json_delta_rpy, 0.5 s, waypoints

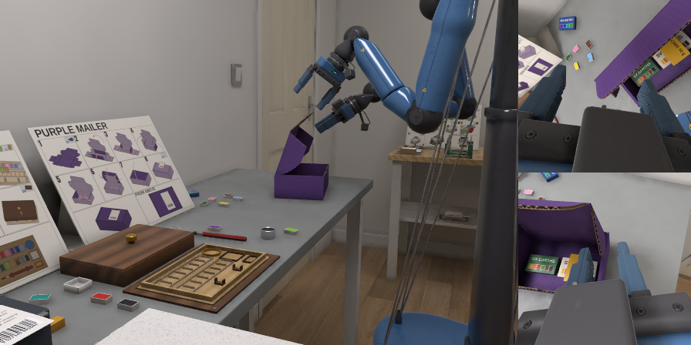R 458 -128 203, 81 17 -56, 26 -96 8, 32. L 476 54 314, 62 0 -79, -68 -50 -53, 90. Base. Camera 301 1553 361, 22 -96 -19, -98 -22 0

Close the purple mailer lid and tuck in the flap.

{"right": {"position": {"x": 45.6, "y": 19.8, "z": -31.7}, "rotation": {"roll": 0.3, "pitch": -0.5, "yaw": -1.4}, "grip": 0.00}, "left": {"position": {"x": -1.1, "y": 1.6, "z": 0.4}, "rotation": {"roll": -0.1, "pitch": -0.1, "yaw": 0.0}}, "base": {"forward": -0.4, "left": 0.6, "turn_left": 0.0}}
